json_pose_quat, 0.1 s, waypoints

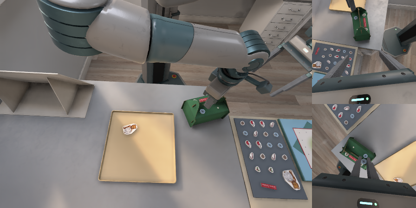R 569 -114 170, -4 9 -99, 30 -95 -10, 20. L 581 139 190, -7 -42 -91, -99 16 0, 120. Base. Camera 726 -437 644, -43 24 -87, 42 91 4
{"right": {"position": [0.569, -0.114, 0.170], "rotation": [0.049, -0.987, -0.150, 0.011], "gripper": 0.020}, "left": {"position": [0.581, 0.139, 0.190], "rotation": [0.165, 0.635, -0.742, 0.139], "gripper": 0.120}, "base": [0.000, 0.000, 0.000]}

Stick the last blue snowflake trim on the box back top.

{"right": {"position": [0.585, -0.059, 0.167], "rotation": [0.055, -0.996, -0.061, 0.014], "gripper": 0.016}, "left": {"position": [0.581, 0.139, 0.191], "rotation": [0.169, 0.632, -0.742, 0.146]}}
